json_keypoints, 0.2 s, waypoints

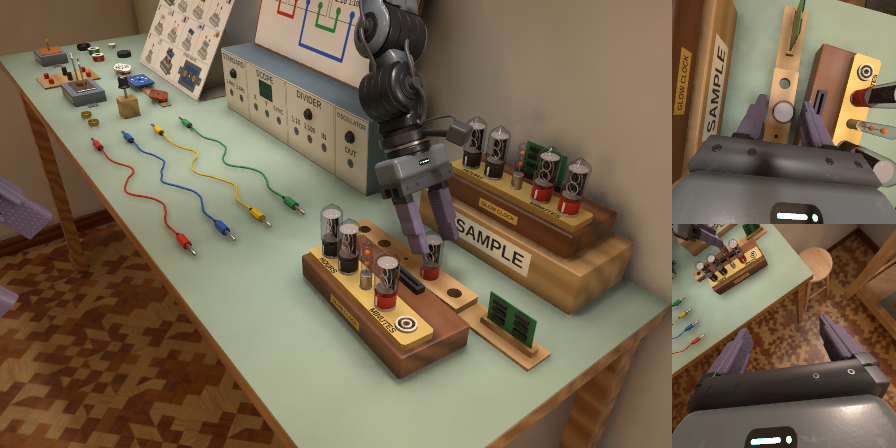R 357 -27 1132, 26 59 -76, 90 -43 -2, 94. L 339 459 941, 50 0 -86, 0 -100 0, 47. Base. Camera 776 -32 1381, -68 50 -54, 59 81 0
{"right": {"points": [325.5, -97.9, 1223.2, 305.8, -2.5, 1132.9, 408.6, -51.7, 1130.4]}, "left": {"points": [278.3, 459.3, 1045.0, 338.6, 425.5, 941.4, 338.6, 492.6, 941.2]}, "base": [0.0, 0.0, 0.000]}

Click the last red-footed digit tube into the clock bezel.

{"right": {"points": [325.6, -97.9, 1223.3, 305.9, -2.5, 1132.9, 408.7, -51.7, 1130.5]}, "left": {"points": [277.8, 459.5, 1032.5, 338.5, 425.7, 929.1, 338.8, 492.8, 929.1]}, "base": [-0.3, 0.3, 0.000]}
